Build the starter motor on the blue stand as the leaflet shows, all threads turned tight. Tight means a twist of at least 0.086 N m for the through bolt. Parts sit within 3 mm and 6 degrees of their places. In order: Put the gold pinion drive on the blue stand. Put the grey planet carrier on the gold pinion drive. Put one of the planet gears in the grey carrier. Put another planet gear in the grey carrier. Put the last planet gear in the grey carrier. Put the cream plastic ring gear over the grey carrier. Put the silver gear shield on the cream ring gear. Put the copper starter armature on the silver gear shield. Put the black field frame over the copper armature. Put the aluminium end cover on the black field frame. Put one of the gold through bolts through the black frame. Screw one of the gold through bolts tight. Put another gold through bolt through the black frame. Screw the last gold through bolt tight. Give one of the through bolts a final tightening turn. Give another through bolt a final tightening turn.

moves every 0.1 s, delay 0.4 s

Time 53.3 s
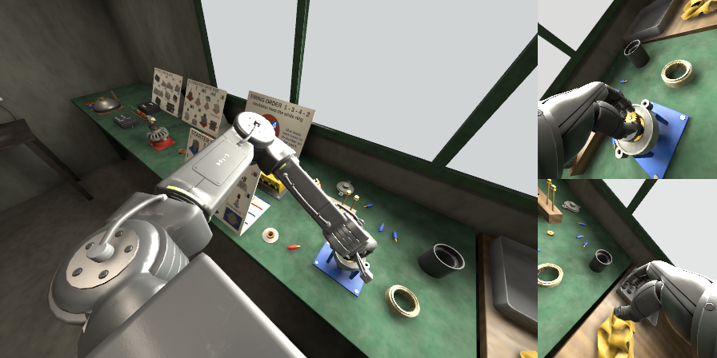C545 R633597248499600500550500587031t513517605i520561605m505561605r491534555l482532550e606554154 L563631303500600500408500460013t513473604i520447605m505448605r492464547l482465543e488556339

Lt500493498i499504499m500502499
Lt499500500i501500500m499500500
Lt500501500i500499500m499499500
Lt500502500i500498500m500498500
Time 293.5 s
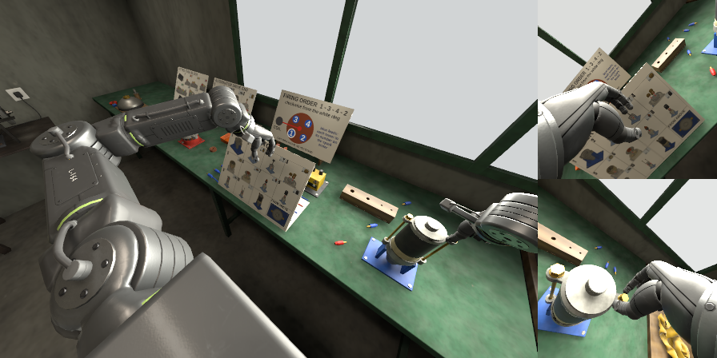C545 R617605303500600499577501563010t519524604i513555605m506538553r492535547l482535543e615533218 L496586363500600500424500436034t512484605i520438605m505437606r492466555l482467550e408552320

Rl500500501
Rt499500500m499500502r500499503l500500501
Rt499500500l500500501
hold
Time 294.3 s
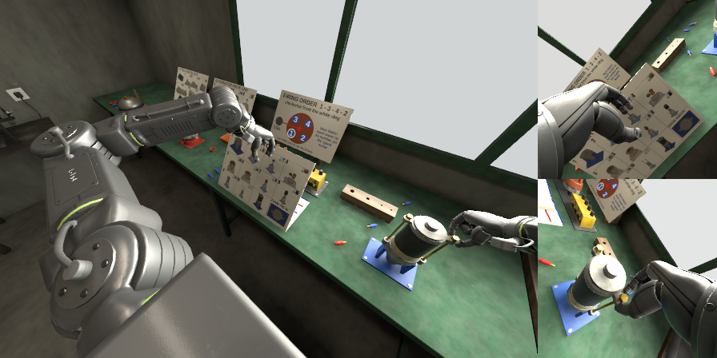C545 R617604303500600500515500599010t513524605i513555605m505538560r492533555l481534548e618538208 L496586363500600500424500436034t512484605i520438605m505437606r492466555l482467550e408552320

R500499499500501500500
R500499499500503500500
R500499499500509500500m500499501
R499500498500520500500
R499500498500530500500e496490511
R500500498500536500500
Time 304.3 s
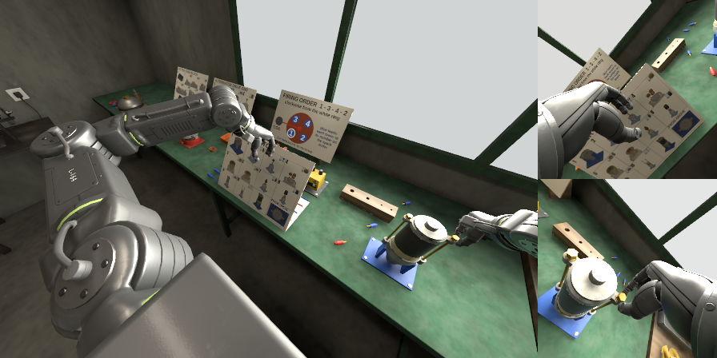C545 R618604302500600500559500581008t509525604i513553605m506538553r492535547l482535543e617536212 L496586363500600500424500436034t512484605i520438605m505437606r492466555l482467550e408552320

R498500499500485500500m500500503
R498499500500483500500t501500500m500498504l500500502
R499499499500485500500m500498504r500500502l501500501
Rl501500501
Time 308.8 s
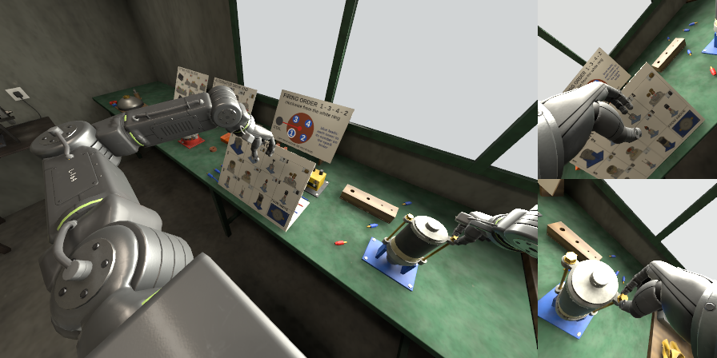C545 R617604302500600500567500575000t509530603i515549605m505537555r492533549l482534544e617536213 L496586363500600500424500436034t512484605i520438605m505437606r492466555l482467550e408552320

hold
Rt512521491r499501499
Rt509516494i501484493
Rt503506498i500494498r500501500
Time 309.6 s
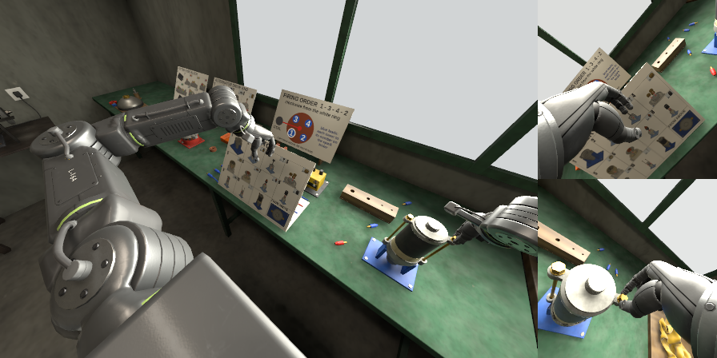C545 R617604302500600501580500561001t509530603i514549605m505538553r491536547l482536543e616536216 L496586363500600500424500436034t512484605i520438605m505437606r492466555l482467550e408552320

Rt500496500i500501499
hold
Ri499501499
hold
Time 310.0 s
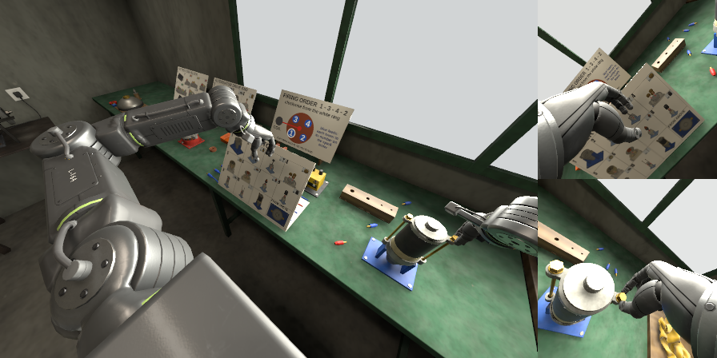C545 R617604302500600500580500560004t509528603i515553606m505538553r492535548l482536543e616536217 L496586363500600500424500436034t512484605i520438605m505437606r492466555l482467550e408552320

R500500499500498500500
R499500500500492500500t501500500m500499502r500500501l500500501
R499500500500483500500t502499501m500499505l500499502
R499500500500466500500t503499501i499500501r499499505l501498505e505503481
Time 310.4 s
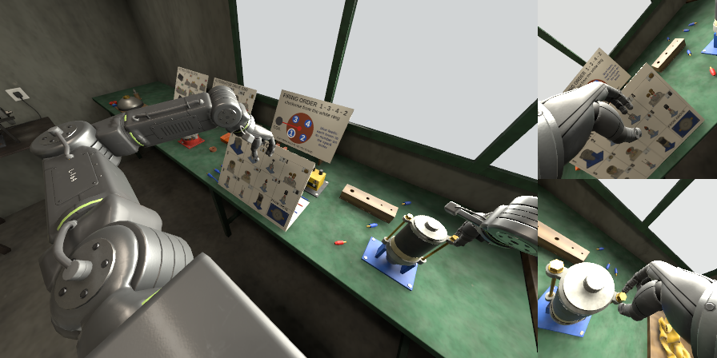C545 R617604302500600500580500560009t508525603i515554605m505538553r492535548l482536543e616536217 L496586363500600500424500436034t512484605i520438605m505437606r492466555l482467550e408552320

R499499499500455500500i499501501m500500505r499499504l500499503
R500499499501461500500t502500500m500500502l500499504
R501498498501476500500i499500500m500500502r500500502l500499503
Rt501500500m500500502
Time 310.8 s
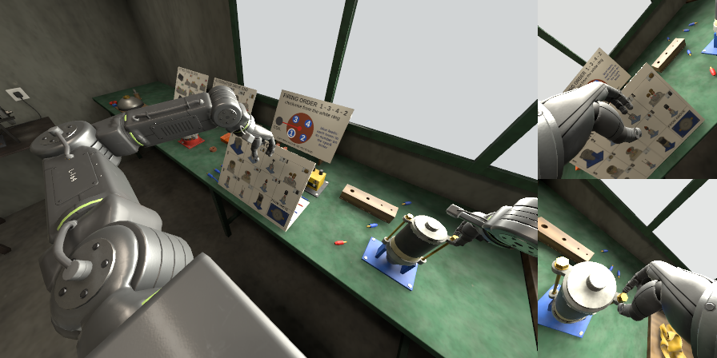C545 R617604302500600500573500569009t510524604i514554605m505537556r492535549l482535544e616536216 L496586363500600500424500436034t512484605i520438605m505437606r492466555l482467550e408552320

R500499499r500500502
Rm500500502r500500502
Rm500500502
hold
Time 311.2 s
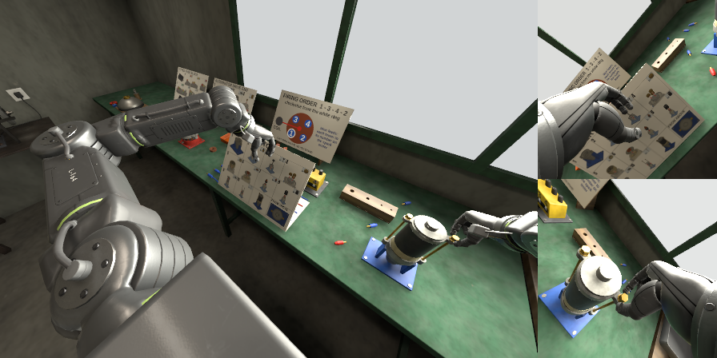C545 R617604303500600500541500591010t512524604i513555606m505537559r492534553l482533549e618537210 L496586363500600500424500436034t512484605i520438605m505437606r492466555l482467550e408552321

hold
R499488499t500498500i500501500
R496477502e497487501
R484473512500504500500e493482514
R470478524500508500500
R457490534500512500500
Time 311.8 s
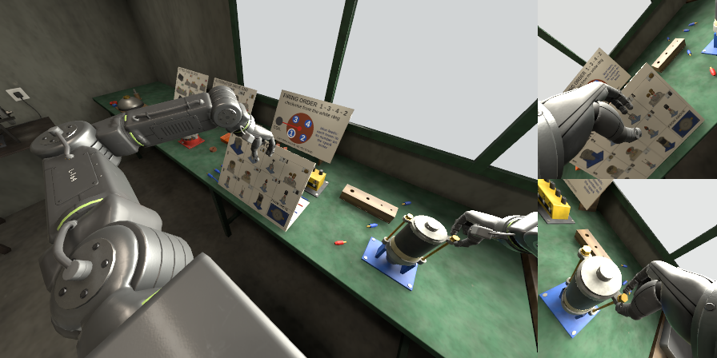C545 R617604303500600500540500592010t512524604i513555606m505537562r492533555l482533550e618537210 L496586363500600500424500436034t512484605i520438605m505437606r492466555l482467550e408552320

R453498539500513500500
R457504534500512500500e481497551
R467505526501510500500e483498541
R479503515
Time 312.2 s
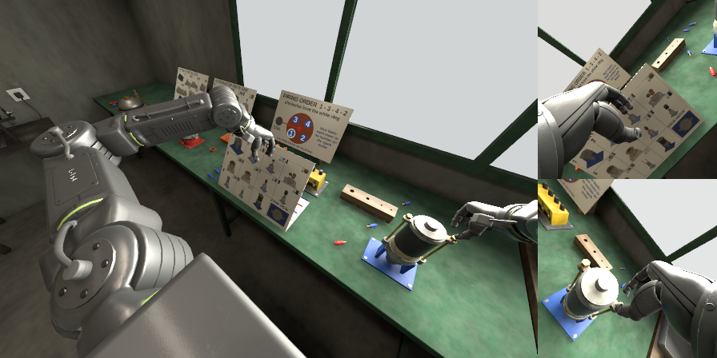C545 R613598306500600500543500590012t512522604i513556606m505537562r492533555l482533550e616533213 L496586363500600500424500436034t512484605i520438605m505437606r492466555l482467550e408552321

R490501506501503500500
R497500501
hold
R500500499
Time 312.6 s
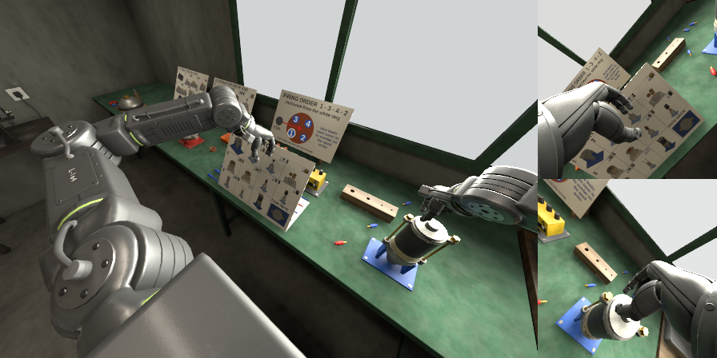C545 R600598317500600499555501584012t512522604i513556606m505537562r492533555l482533550e611531228 L496586363500600500424500436034t512484605i520438605m505437606r492466555l482467550e408552320

hold
hold
hold
hold
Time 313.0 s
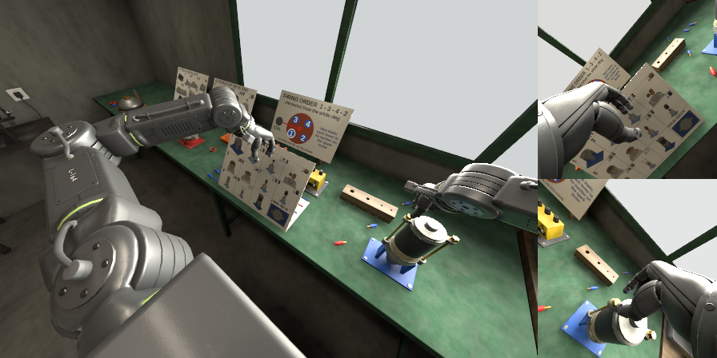C545 R597599319500600500557500582012t512522604i513556606m505537562r492533555l482533550e609531232 L496586363500600500424500436034t512484605i520438605m505437606r492466555l482467550e408552320

R501506497t501502500i500499500
R501512497
R501517496
R501516497
R500511498
hold
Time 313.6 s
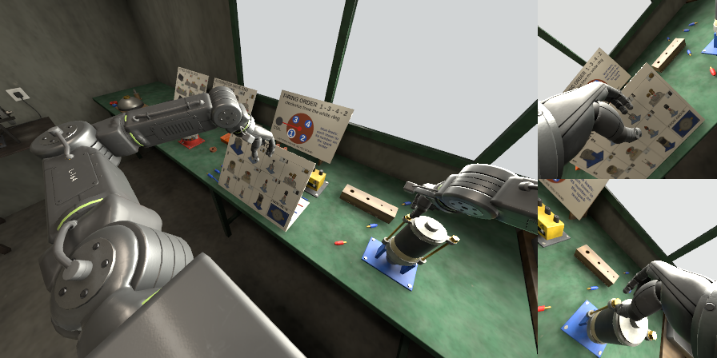C545 R597600319500600500557500582011t513522604i513556606m505537562r492533555l482533550e609531232 L496586363500600500424500436034t512484605i520438605m505437606r492466555l482467550e408552320

hold
hold
hold
hold
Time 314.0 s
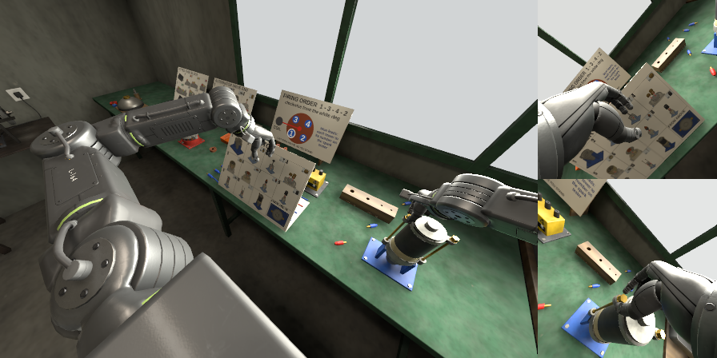C545 R597604319500600500557500582010t513524604i513555606m505537562r492533555l482533550e610534232 L496586363500600500424500436034t512484605i520438605m505437606r492466555l482467550e408552320

hold
Rt499504500i500494500
hold
Rt500504500i501493499
Rt500504500
Rt500504500i500498499
Rt501503499i501494498
Rt501512496i502485495m500500498r500501498l500500499
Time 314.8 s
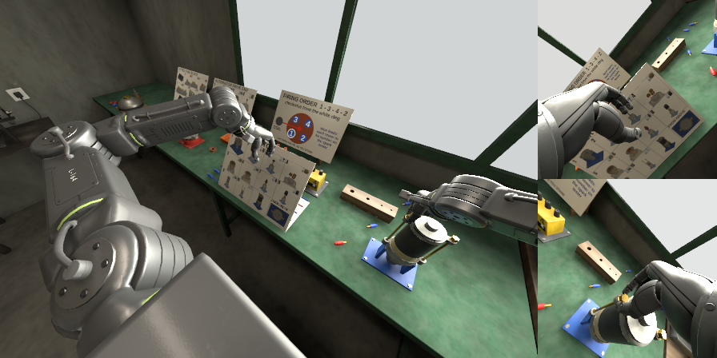C545 R597605319500600500557500582006t512526604i513552606m505537562r492533555l482533550e610535232 L496586363500600500424500436034t512484605i520438605m505437606r492466555l482467550e408552320

Rt502519491i504477490m500500497r500500497l501500498
R500499498500504500500t503522491i505476489
R501499497500512500500t503522491i505476489m500500497r500500498l501500498
R501499497500519500500r500500498l500500498
R501499497500523500500m500500497r500500498e491499515
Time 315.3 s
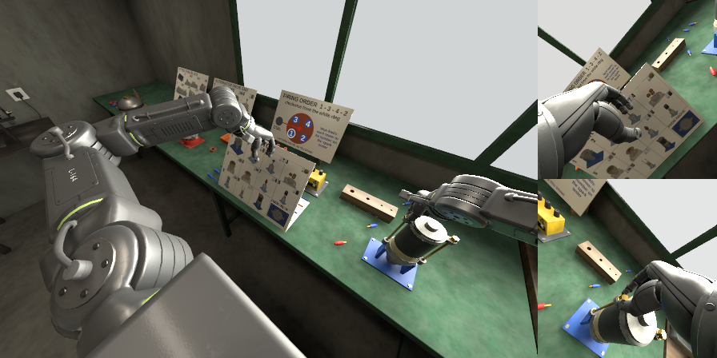C545 R597605319500600500557500582002t513529604i513550605m505537561r492534554l482533549e610535232 L496586363500600500424500436034t512484605i520438605m505437606r492466555l482467550e408552320

R501499497500525500500r500500498l500500498
R500499496500525500500
R500499496500525500500m500500498r500500498l500501498e487496518
R500500496500525499500e483490520
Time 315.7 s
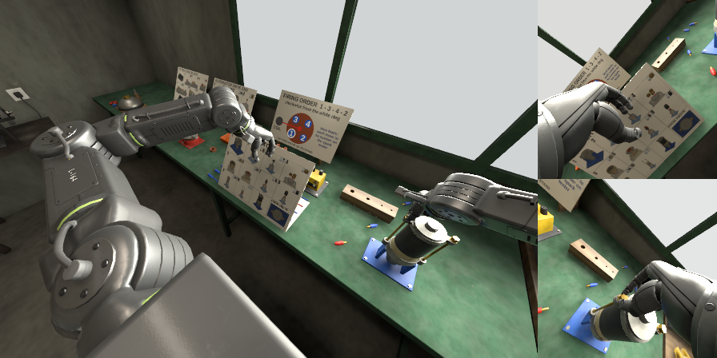C545 R597605319500600500567500574001t513529604i513549605m505537558r492534551l482533547e609535234 L496587363500600500424500436034t512484605i520438605m505437606r492466555l482467550e408552320

R500499496500525499500e480487522
R500499496500526499500m500500498r500501499l500501499e478486522
R500499496500521500500e481489518
R500499496500514500500
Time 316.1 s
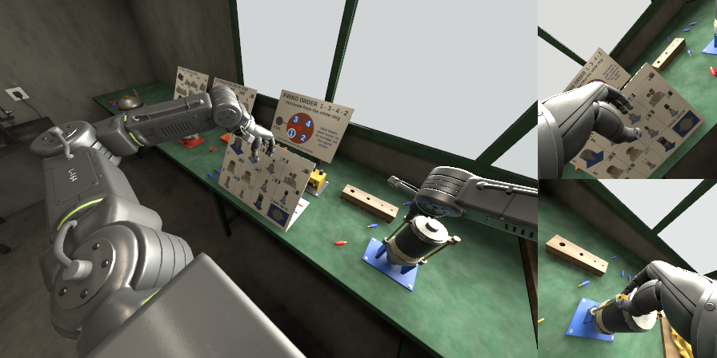C545 R597604318499600500585501553001t513530604i513549606m505537556r492534549l482534545e606534238 L496586363500600500424500436034t512484605i520438605m505437606r492466555l482467550e408552320

hold
Rt502521491m500501499r499501499
hold
hold
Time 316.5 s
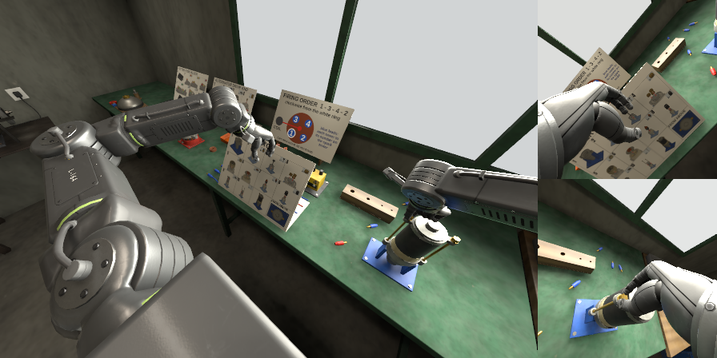C545 R598605318500600500596500530001t513530604i513549606m505537554r492534548l482535543e600529244 L496586362500600500424500436034t512484605i520438605m505437606r492466555l482467550e408552320

Rt501516493i503482492
Rt500506498i501493498
Rt500499500i500501500
Rt500499500i499501500
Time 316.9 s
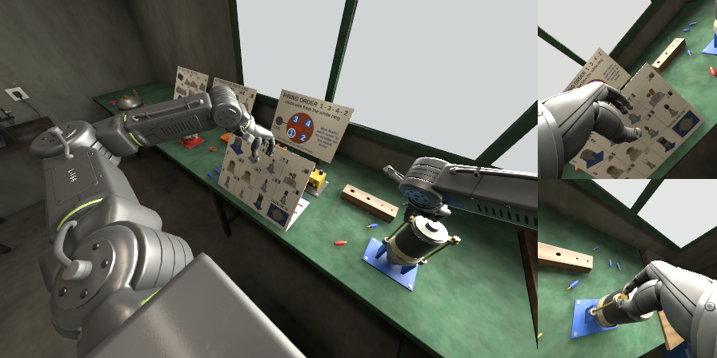C545 R597604318500600500597500526001t513530604i513549606m505538553r491535547l482535543e598528246 L496586362500600500424500436034t512484605i520438605m505437606r492466555l482467550e408552320

Rt499498500i499501500
Rt500497500i500501499
Rt500495500i500504499m500500501r500500501l500500501
Rt500497500m500499504l500499503
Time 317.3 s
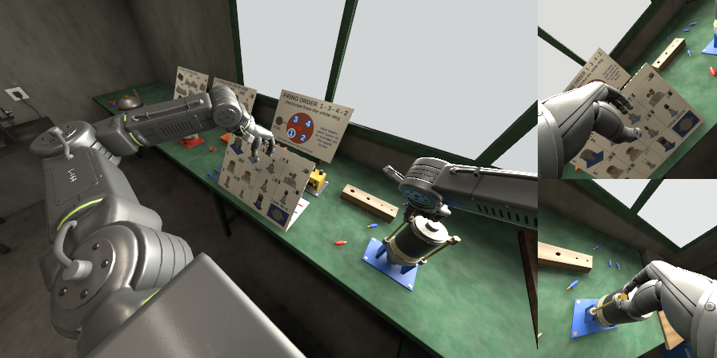C545 R597604318500600500597500526004t513529604i513551606m505538553r491535547l482535543e598528246 L496586363500600500424500436034t512484605i520438605m505437606r492466555l482467550e408552320

R500500498m500498506r500499505
Rt499499500i499500500m500499504r500499504l501498503
R500500498500499500500m500498504l501499503
R500499499500492500500m500499503r500500502
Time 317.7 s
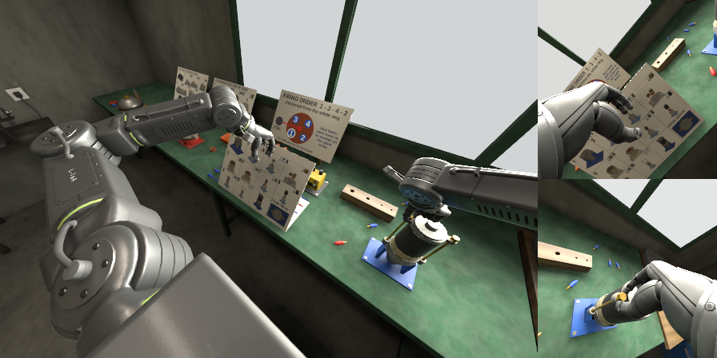C545 R597604318500600500597500526007t513526604i513553605m505538553r491535547l482535543e598529246 L496586363500600500424500436034t512484605i520438605m505437606r492466555l482467550e408552320

R500499501500483500500
R500499501500468500500r500500502l500500502
R500499500500455500500m500501501e520499473
R500499498500446501500r500500502
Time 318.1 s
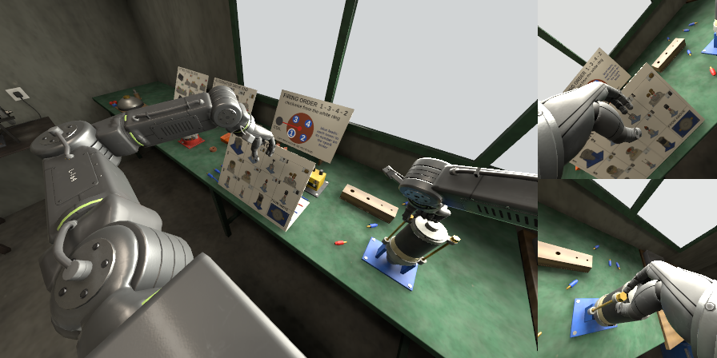C545 R597604318500600500596500527009t512524604i512555605m506536559r491534552l482533548e599529246 L496586363500600500424500436034t512484605i520438605m505437606r492466555l482467550e408552320

R500499498500441501500m500501501e523502465
R500499498501440501500m500501501e524511465
R500499498501442500500
R501498499502458500500
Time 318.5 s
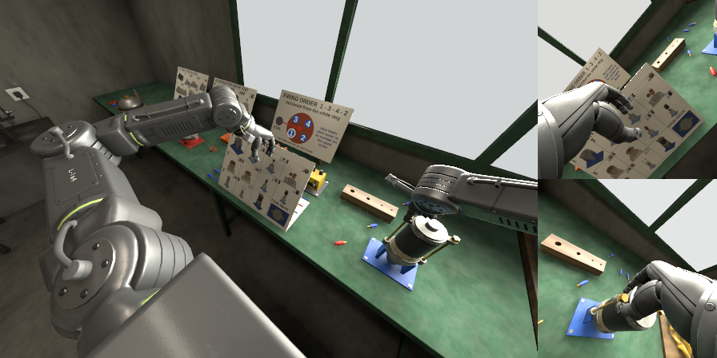C545 R597605319500600499581500558009t512524604i512555605m506536561r491534554l482533550e602528241 L496586363500600500424500436034t512484605i520438605m505437606r492466555l482467550e408552320

R501498499502476500500
hold
hold
hold
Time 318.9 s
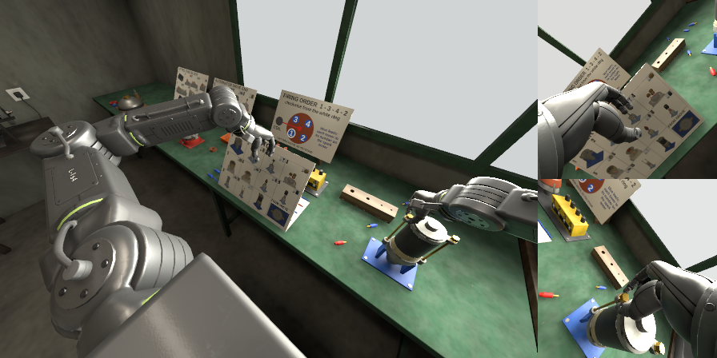C545 R597605319500600498529501596010t512524604i512555605m506537562r491534555l482533550e609530231 L496586363500600500424500436034t512484605i520438605m505437606r492466555l482467550e408552320

hold
Rt500502500i500497500
Rt500504500i500495500
hold
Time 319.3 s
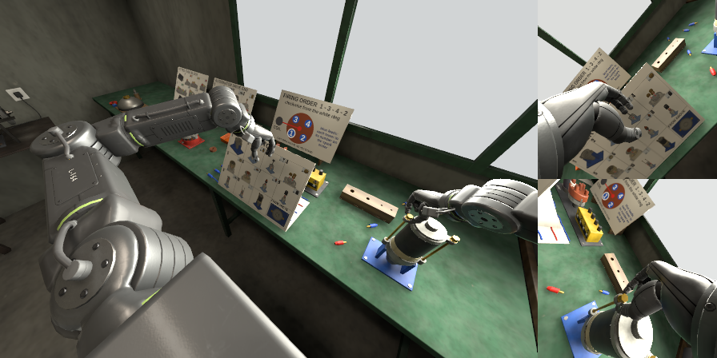C545 R597604319500600500516500599010t512524604i512555605m506537562r491534555l482533550e611532228 L496586363500600500424500436034t512484605i520438605m505437606r492466555l482467550e408552320

Rt500504500i500495500
Rt500503500i500499500
Rt500503501
Rt500504499i501493498
Rt502512495i503484494m500500498r500500498l501500498
